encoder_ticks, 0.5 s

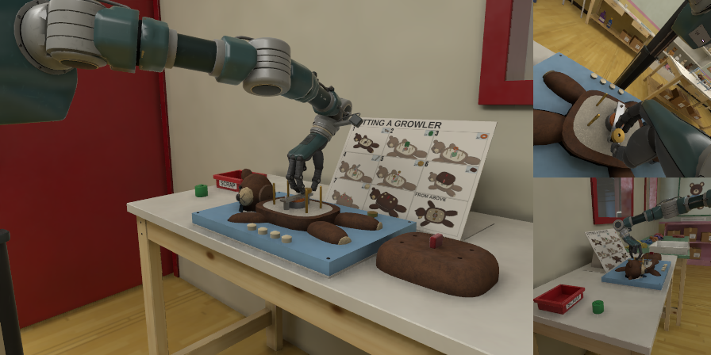R joints 79 41 -100 40 114 -107 -154, 528 -373 72, -2 0 -100, -88 47 2, 26, tips 16 26 124, 24 67 126, 5 68 126, -10 43 56, -22 42 51. Torso joints 751. Base. Camera -402 -799 308, 85 50 -20, 50 -86 -2
2945,2518,909,2502,3342,834,297,26,16,26,124,24,67,126,5,68,126,-10,43,56,-22,42,51,751,0,0,2048

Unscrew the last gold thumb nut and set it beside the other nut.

2913,2751,961,2757,3537,1209,923,35,15,22,124,24,72,125,6,72,125,-10,40,65,-21,40,57,750,0,0,2048
